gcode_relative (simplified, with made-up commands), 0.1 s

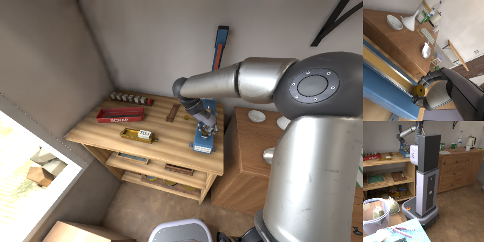R 432 -147 899, 0 0 -100, -52 -86 0, 25, tips 12 20 104, 20 57 105, 5 58 105, -8 36 47. Base. Head -7 46. Camera 131 -11 1282, 69 -8 -72, -12 -99 0

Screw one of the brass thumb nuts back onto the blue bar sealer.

G91 G1 X0.1 Y0.2 Z0.3 A0.0 B-0.2 C11.4 S32.1
M100 (middle) 0.0 0.9 0.1
